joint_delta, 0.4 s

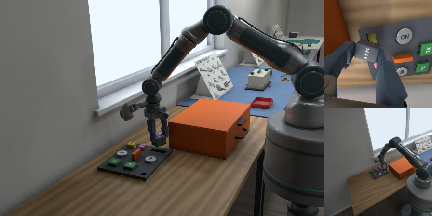R joints -23 52 89 -1 39 38, 600 244 85, 2 0 -100, 24 97 0, 55. Torso joints 251. Base. Camera -247 1276 685, 58 -75 -32, -80 -60 -3

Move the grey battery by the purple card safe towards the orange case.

R463432667501406703490 B500500500
